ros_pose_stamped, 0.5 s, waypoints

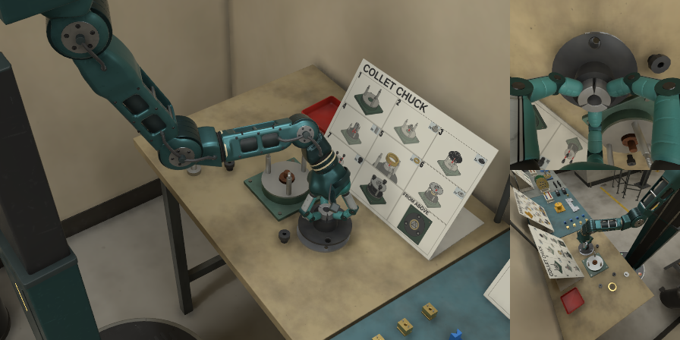R 487 -222 905, 0 0 -100, -45 89 0, 32, tips 0 -25 136, 21 12 136, -21 12 136. Base. Camera -266 -998 2101, 41 58 -70, 81 -59 -1
pose: {position: {x: 0.4874, y: -0.2218, z: 0.9046}, orientation: {x: -0.232, y: 0.973, z: 0.001, w: 0.000}}
gripper: {position: 0.0320}
thumb: {thumb_x: 0.0000, thumb_y: -0.0249, thumb_z: 0.1359}
index: {index_x: 0.0207, index_y: 0.0119, index_z: 0.1359}
middle: {middle_x: -0.0209, middle_y: 0.0121, middle_z: 0.1361}
base: {forward: 0.0000, left: 0.0000, turn_left: 0.000}

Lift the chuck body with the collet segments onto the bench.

pose: {position: {x: 0.4870, y: -0.2212, z: 0.8990}, orientation: {x: -0.232, y: 0.973, z: 0.000, w: 0.001}}
gripper: {position: 0.0171}
thumb: {thumb_x: 0.0000, thumb_y: -0.0058, thumb_z: 0.1222}
index: {index_x: -0.0053, index_y: -0.0011, index_z: 0.1129}
middle: {middle_x: 0.0051, middle_y: -0.0010, middle_z: 0.1131}
base: {forward: -0.0001, left: 0.0000, turn_left: 0.000}
